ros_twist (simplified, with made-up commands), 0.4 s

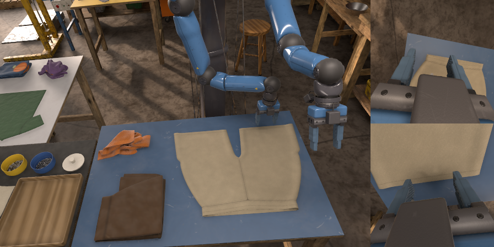R 382 81 905, 3 -2 -100, -25 -97 1, 74. L 808 -5 1231, 48 -14 -87, -27 -96 0, 60. Base. Camera 1206 -530 1911, -68 16 -71, 31 95 -8

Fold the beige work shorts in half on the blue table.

right_twist: {linear: {x: 0.024, y: 0.127, z: -0.032}, angular: {x: 0.01, y: 0.03, z: -0.04}}
right_gripper: {position: 0.067}
left_twist: {linear: {x: 0.000, y: 0.000, z: 0.000}, angular: {x: 0.00, y: 0.00, z: 0.00}}
left_gripper: {position: 0.060}
cmd_vel: {linear: {x: 0.000, y: 0.000}, angular: {z: 0.000}}
